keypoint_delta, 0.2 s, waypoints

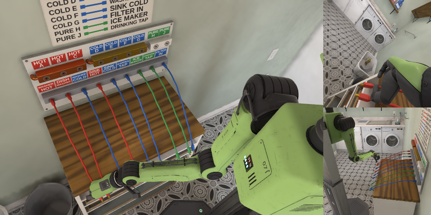R -118 1034 310, -18 96 20, -89 -8 -44, 12, tips 17 28 107, 18 66 108, 7 44 74, -10 40 66. Base. Camera 1904, 10 80 59, 99 -13 0

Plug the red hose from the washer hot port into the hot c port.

R501501500490499500499499503t500500500m500500500r500500499 B500500500
